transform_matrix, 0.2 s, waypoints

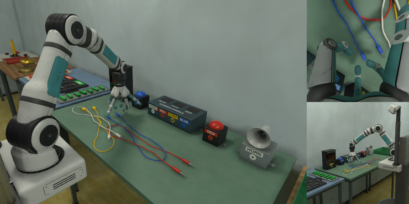R 561 227 56, 0 0 -100, 4 100 0, 44, tips 0 -30 132, 113 -37 129, 18 24 133, -18 24 133, -113 -37 129. Base. Camera -67 -646 582, 65 64 -41, 70 -71 2
matrix: -0.999 0.038 0.000 0.561 0.038 0.999 0.000 0.227 0.000 0.000 -1.000 0.056; gripper: 0.044; thumb: 0.000 -0.030 0.132; index: 0.113 -0.037 0.129; middle: 0.018 0.024 0.133; ring: -0.018 0.024 0.133; little: -0.113 -0.037 0.129
base: 0.000 0.000 0.000

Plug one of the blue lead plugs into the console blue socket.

matrix: -0.999 0.034 0.000 0.560 0.034 0.999 0.000 0.226 0.000 0.000 -1.000 0.048; gripper: 0.045; middle: 0.018 0.025 0.133; ring: -0.018 0.025 0.133
